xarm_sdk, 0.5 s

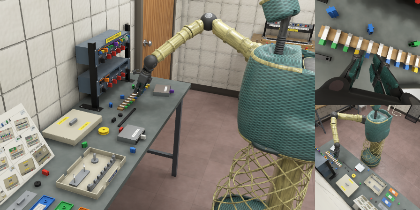R 849 -120 950, 34 0 -94, 1 -100 1, 24. Base. Camera 83 1638 1851, 30 -83 -46, -93 -35 4
arm.set_servo_cartesian([849.5, -119.8, 949.7, 179.6, -20.0, 0.8])
arm.set_gripper_position(183)
base.move(0.0, 0.0, 0.0)

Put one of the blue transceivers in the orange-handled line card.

arm.set_servo_cartesian([843.9, -119.4, 947.0, 179.5, -19.7, 0.8])
base.move(0.2, 0.0, 0.0)
